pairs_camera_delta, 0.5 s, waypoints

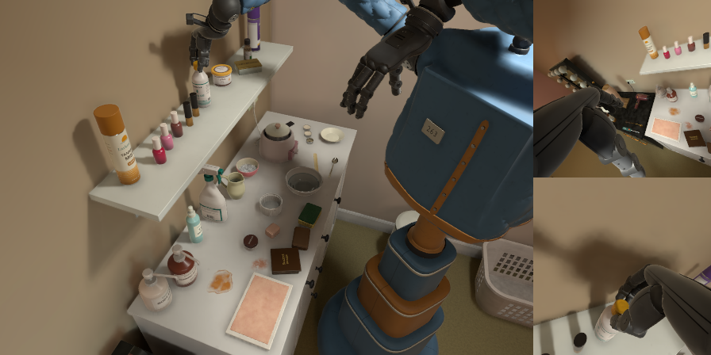R -204 -339 1066, -24 78 58, -41 -62 67, 23, tips 17 25 124, 25 65 124, 6 65 125, -14 58 121. L 209 -159 701, 0 73 69, 89 -32 34, 96, tips 17 13 122, 29 -106 124, 6 -107 125, -18 -107 121. Camera 1085, 0 -73 -69

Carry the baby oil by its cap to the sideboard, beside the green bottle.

R: position x=+0 y=-7 z=-7 grip=-17 thumb thumb_x=+2 thumb_y=+20 thumb_z=-5 index index_x=-1 index_y=-12 index_z=-3 middle middle_x=+0 middle_y=-5 middle_z=-2 ring ring_x=+0 ring_y=+1 ring_z=+0 | L: position x=+0 y=+0 z=+0 rotation rx=+0.0 ry=-0.1 rz=+0.1
